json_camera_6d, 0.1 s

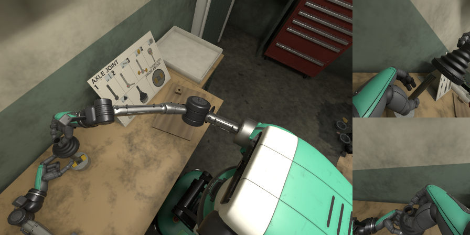R -397 73 586, -53 78 35, -76 -61 22, 12, tips 15 27 124, 15 63 125, 6 45 62, -10 43 56, -22 42 51. L -446 174 719, 68 -40 62, 65 72 -25, 24, tips 16 -26 124, 24 -65 125, 7 -66 126, -10 -42 57, -22 -41 51. Base. Camera 867, 9 -46 -88
{"right": {"position": [-0.397, 0.073, 0.586], "rotation": [-0.380, 0.148, -0.913, -0.761, -0.612, 0.217], "gripper": 0.012, "thumb": [0.015, 0.027, 0.124], "index": [0.015, 0.063, 0.125], "middle": [0.006, 0.045, 0.062], "ring": [-0.010, 0.043, 0.056], "little": [-0.022, 0.042, 0.051]}, "left": {"position": [-0.446, 0.174, 0.719], "rotation": [0.343, -0.569, -0.748, 0.650, 0.718, -0.248], "gripper": 0.024, "thumb": [0.016, -0.026, 0.124], "index": [0.024, -0.065, 0.125], "middle": [0.007, -0.066, 0.126], "ring": [-0.010, -0.042, 0.057], "little": [-0.022, -0.041, 0.051]}, "base": [0.000, 0.000, 0.000]}

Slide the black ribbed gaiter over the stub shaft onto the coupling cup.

{"right": {"position": [-0.411, 0.087, 0.583], "rotation": [-0.379, 0.145, -0.914, -0.758, -0.616, 0.217], "gripper": 0.000, "thumb": [0.018, 0.047, 0.118], "index": [0.018, 0.044, 0.118], "middle": [0.006, 0.045, 0.062], "ring": [-0.011, 0.044, 0.055], "little": [-0.021, 0.042, 0.051]}, "left": {"position": [-0.460, 0.189, 0.699], "rotation": [0.344, -0.569, -0.747, 0.650, 0.719, -0.247], "gripper": 0.050, "thumb": [0.015, -0.014, 0.124], "index": [0.024, -0.080, 0.125], "middle": [0.007, -0.079, 0.126], "ring": [-0.010, -0.040, 0.062], "little": [-0.021, -0.040, 0.056]}, "base": [0.000, 0.000, 0.000]}
